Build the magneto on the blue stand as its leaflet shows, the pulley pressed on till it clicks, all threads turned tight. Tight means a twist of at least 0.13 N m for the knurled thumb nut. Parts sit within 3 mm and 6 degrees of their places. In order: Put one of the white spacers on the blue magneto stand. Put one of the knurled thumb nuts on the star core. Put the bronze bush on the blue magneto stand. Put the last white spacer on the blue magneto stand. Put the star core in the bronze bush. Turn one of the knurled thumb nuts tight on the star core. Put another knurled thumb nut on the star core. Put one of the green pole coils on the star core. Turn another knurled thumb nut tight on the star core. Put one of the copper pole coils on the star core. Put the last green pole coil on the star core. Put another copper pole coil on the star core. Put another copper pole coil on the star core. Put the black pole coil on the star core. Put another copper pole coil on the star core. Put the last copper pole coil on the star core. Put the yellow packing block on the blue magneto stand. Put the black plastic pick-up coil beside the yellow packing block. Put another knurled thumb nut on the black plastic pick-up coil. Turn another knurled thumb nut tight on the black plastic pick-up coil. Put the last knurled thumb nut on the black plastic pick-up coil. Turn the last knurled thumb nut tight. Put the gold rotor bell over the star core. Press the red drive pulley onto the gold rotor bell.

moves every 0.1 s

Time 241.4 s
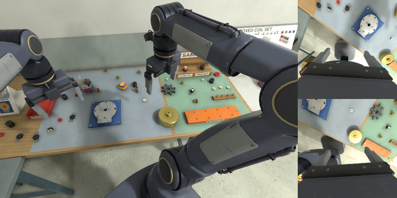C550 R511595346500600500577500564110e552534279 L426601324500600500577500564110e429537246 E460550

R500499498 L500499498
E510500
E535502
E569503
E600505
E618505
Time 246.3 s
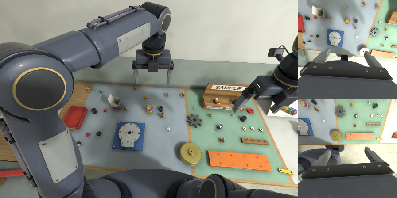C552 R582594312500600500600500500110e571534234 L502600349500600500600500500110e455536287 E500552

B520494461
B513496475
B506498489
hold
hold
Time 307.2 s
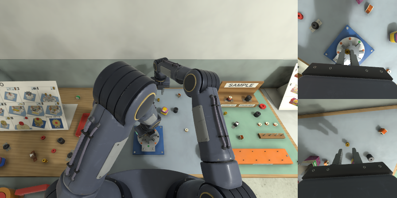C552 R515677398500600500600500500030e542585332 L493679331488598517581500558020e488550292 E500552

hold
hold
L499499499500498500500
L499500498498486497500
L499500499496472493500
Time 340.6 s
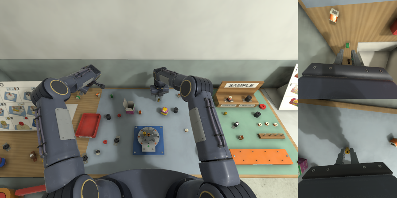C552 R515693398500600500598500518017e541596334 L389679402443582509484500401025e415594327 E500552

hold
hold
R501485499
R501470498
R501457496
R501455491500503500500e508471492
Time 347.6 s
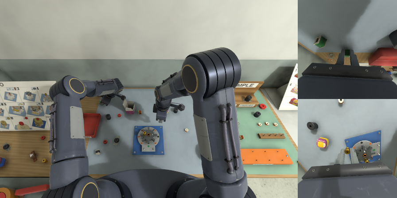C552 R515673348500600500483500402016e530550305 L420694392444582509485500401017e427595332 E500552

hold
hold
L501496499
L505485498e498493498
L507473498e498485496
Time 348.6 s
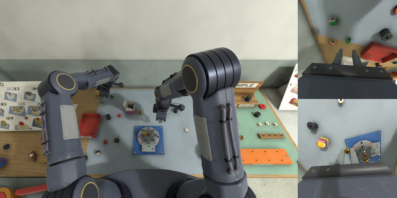C552 R515673348500600500483500402016e530550305 L421678392454589498522509403030e424587329 E500552

L498496500512456484500
L499496501512456484500
L498496501511456484500e480506494
L498495502511455484500e477505491
L498496503511457485500
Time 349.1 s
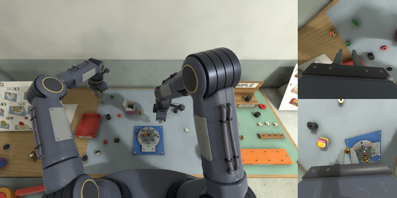C552 R515673348500600500483500402016e530550305 L420677393483598492583510445030e415589326 E500552

L499500503510466488500
L500505502507477491500
L500505501504486495500
L500503500502492497500
hold
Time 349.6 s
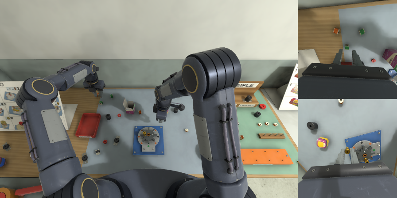C552 R515673348500600500483500402016e530550305 L419678394500600500599500484030e408589323 E500552

L501500499501498499500
L501499499
hold
hold
hold
L500514499500499501500
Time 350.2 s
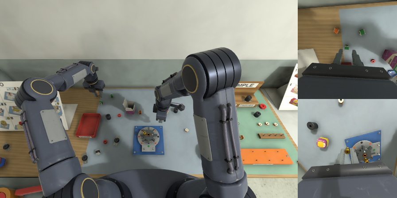C552 R515673348500600500483500402016e530550305 L419678394500600500599500485030e408589322 E500552

L500528499500498501500
L500531499
L500523499500499500500
L500518499
L500515499
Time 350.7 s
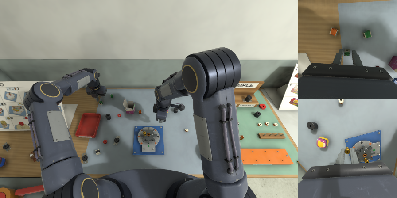C552 R515673348500600500483500402016e530550305 L419691394500600500599500487030e409596325 E500552

L501510499
hold
hold
L501498499500500500479
hold
hold
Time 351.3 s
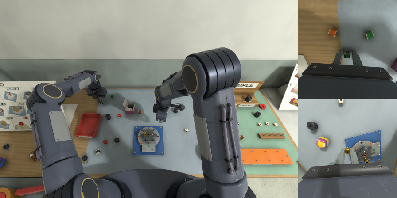C552 R515673348500600500483500402016e530550305 L419694394500600500599500487030e409598326 E500552

hold
hold
hold
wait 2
R500498498500481500500 L500485499
R500497497501461500500 L501469498
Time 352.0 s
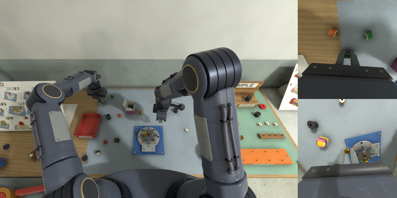C552 R515673347500600500493500400016e531550305 L419692394500600500599500487018e409597325 E500552

R499497496501453500500 L505457495500499500500e497475492
R498498495500452500500 L512455489500498500500e497470489
R497499494499452500500 L525467476500495500500e498466486
R497499493500453500500 L538484464500492500500
R497499493500453500500 L538494463499492500500
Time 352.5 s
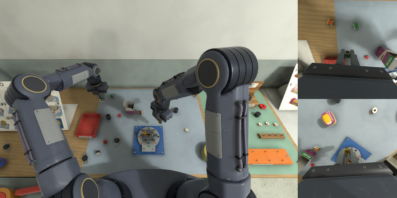C552 R514672345500600500571500429016e540550307 L428676386500600500600500494018e408580319 E500552

R497499494500453500500 L530495470499494500500
R497500495500452500500e518505508 L517497483
R497500494500452500500 L507499493
R497500493500452500500
R496499493500452500500
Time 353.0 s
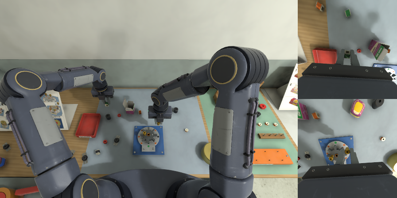C552 R512672343500600500600500507016e547552310 L436675378500600499600500499018e410574317 E500552

R497499493500452500500
R497499494500453500500
R497500494500453500500
R497500494500452500500
R497500494500452500500
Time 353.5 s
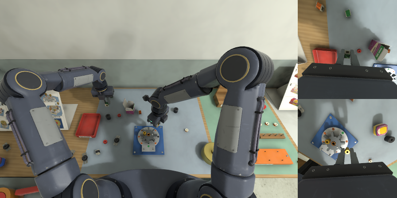C552 R510672340500600500566500575016e554554313 L436675378500600499600500499018e410574317 E500552

R497499493500452500500
R497499493500452500500
R496499494500452500500
R497500494500453500500e512511508
R497500494500452500500e512512508
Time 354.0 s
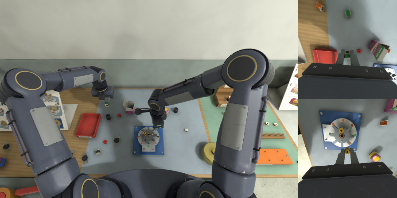C552 R508672337500600500477500597016e560559316 L436675378500600499600500499018e410574317 E500552

R497500493500452500500e511511507 L501499499
R497499493500453500500
R497499494501452500500
R497500494500452500500
R496500494500453500500
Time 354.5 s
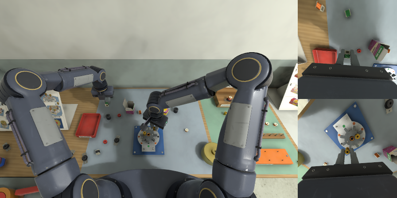C552 R506672334500600500410500545016e564563319 L436675378500600499600500499018e410574317 E500552

R497499494500453500500
R497499494500452500500
R497501494500452500500
R497505495500452500500e507516509
R498508496500456500500
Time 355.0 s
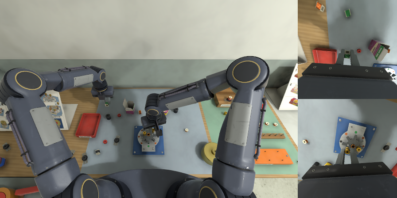C552 R504673332500600500408500460016e567569322 L436675378500600499600500499018e410574317 E500552

R499506497500472501500
hold
R501499499
hold
hold
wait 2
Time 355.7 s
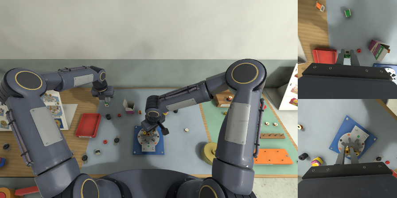C552 R504675331500600500421500439016e568572323 L436675378500600499600500499018e410574317 E500552

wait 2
R500505499
R500510500500499499500
R500510500
R499507499
R500506499
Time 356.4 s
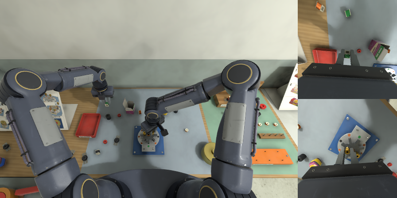C552 R503679331501600500421500439016e566574325 L436675378500600499600500499018e410574317 E500552

R500505499
hold
hold
R500501499501525500500
R500502500501550500500
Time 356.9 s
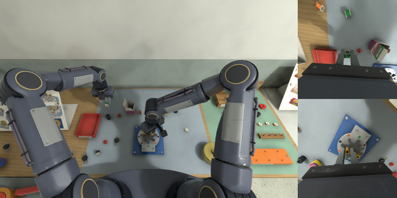C552 R503680332500600500414500449016e565574325 L436675378500600499600500499018e410574317 E500552

R500502500501561500500e491491497
R500502500500561500500
R500502500500563500500
R500502500501564500500
R501502500501563500500
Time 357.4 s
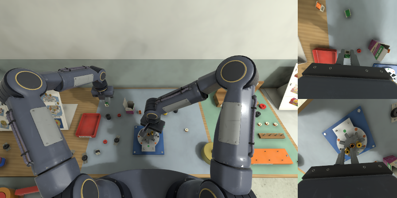C552 R503680332500600500410500544016e560568323 L436675378500600499600500499018e410574317 E500552

R501502500501562500500
R501502499501562500500
R501502499501563500500e484490494
R501502499500563500500
R501502499500562500500
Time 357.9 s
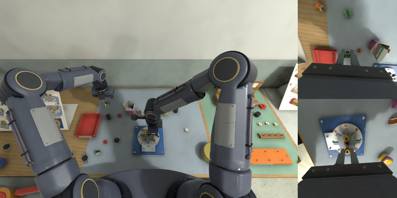C552 R503680332500600500499500600016e552561319 L436675378500600499600500499018e410574317 E500552

R501502499500563500500
R501502499500563500500
R500502499501562500500
R500502499501562500500
R500502499500562500500
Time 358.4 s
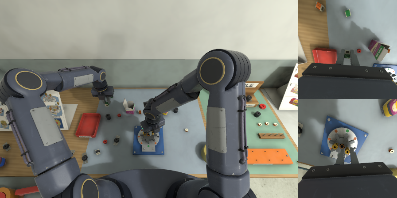C552 R503680332500600500589499545016e541555313 L436675378500600499600500499018e410574317 E500552

R500502499500563500500
R500502499501562500500
R500502499501563500500e479496491
R500502499501562501500
R500502499500563501500
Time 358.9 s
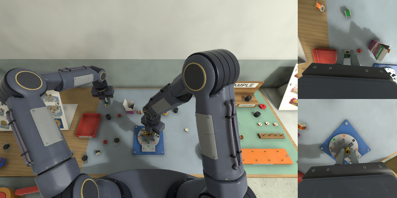C552 R503680332500600500573500431016e531552308 L436675378500600499600500499018e410574317 E500552

R500502499500563501500
R500502499501563500500
R500502499501562500500
R500502499501563500500
R500502499501563500500
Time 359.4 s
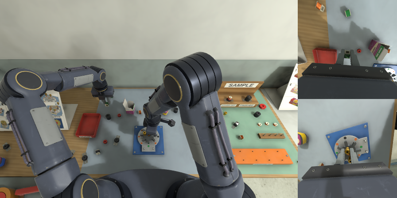C552 R504680332500600500482500402016e519551301 L436675378500600499600500499018e410575317 E500552

R500502499500559500500
R500502500500539500500
R500502500501515500500
hold
hold
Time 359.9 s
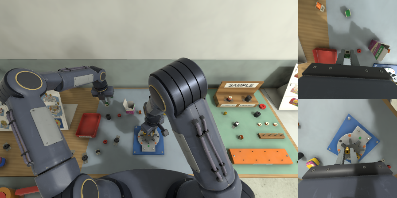C552 R504680332500600500424500435016e513552297 L436675378500600499600500499018e410575317 E500552

R500502500500501500510
R500502500500501500508
hold
hold
R501499498501496500500
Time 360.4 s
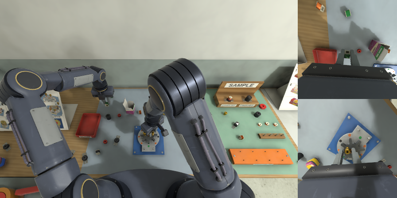C552 R503681332501600500424500435026e512552297 L436675378500600499600500499018e410574317 E500552

R501499498500477500500
R501500499500455500500
R501500500500445500500
R501499499500442500500
R501499499500442500500
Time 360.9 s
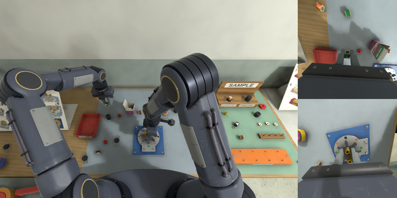C552 R503681332501600500498500400024e519551301 L436675378500600499600500499018e410574317 E500552

R501500499500443500500e524502515
R501500499499443500500
R501499499499442500500
R500499500500443500500
R500500499500442500500
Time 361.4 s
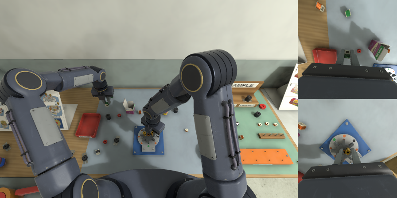C552 R503681332501600500586500448024e530552308 L436675378500600499600500499018e410574317 E500552

R501500499500443500500
R501500499500442500500
R501499499500442500500
R501499499499442500500
R501500499499442500500
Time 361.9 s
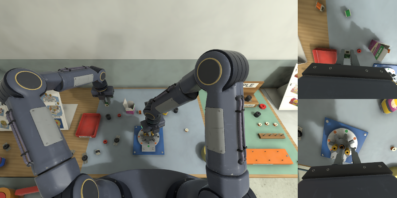C552 R503681332500600500592500539024e541555313 L436675378500600499600500499018e410574317 E500552

R500500499500442500500
R500500499500442500500
R501500498500443500500e521513511
R501500499500442500500
R501499499500442500500
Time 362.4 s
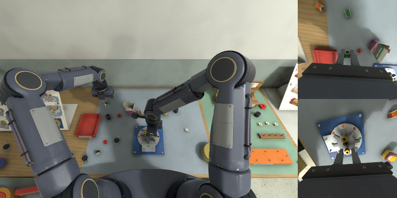C552 R503681332500600500502500600024e551561319 L436675378500600499600500499018e410574317 E500552

R500499499500443500500
R500500499500442500500
R501500499500443500500
R501500499500442500500
R501499499500442500500
